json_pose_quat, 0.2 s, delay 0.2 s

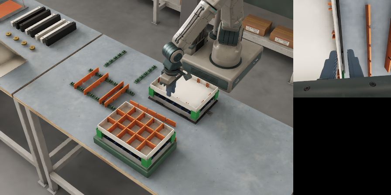R 12 -418 121, 0 1 -100, -1 -100 -1, 19. Base. Camera 723 -1505 1345, -44 57 -70, 79 61 0
{"arm": {"position": [0.012, -0.418, 0.121], "rotation": [0.003, -1.000, 0.004, 0.002], "gripper": 0.019}, "base": [0.000, 0.000, 0.000]}

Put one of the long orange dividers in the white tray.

{"arm": {"position": [-0.024, -0.474, 0.094], "rotation": [0.000, -1.000, -0.019, 0.004]}}
